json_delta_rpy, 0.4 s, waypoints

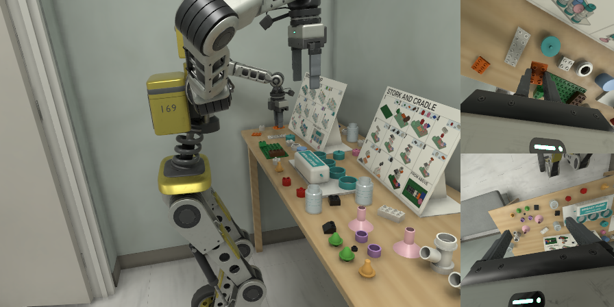R 270 -299 413, 0 0 -100, 0 100 0, 110. L 387 434 87, 0 0 -100, 24 -97 0, 24. Base. Camera 7 -1075 552, 9 93 -36, 99 -12 -9

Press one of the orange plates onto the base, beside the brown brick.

{"right": {"position": {"x": 0.9, "y": 0.0, "z": -0.2}}, "left": {"position": {"x": -20.4, "y": -57.5, "z": -9.4}, "rotation": {"roll": -0.4, "pitch": 0.2, "yaw": -42.1}, "grip": 0.13}}
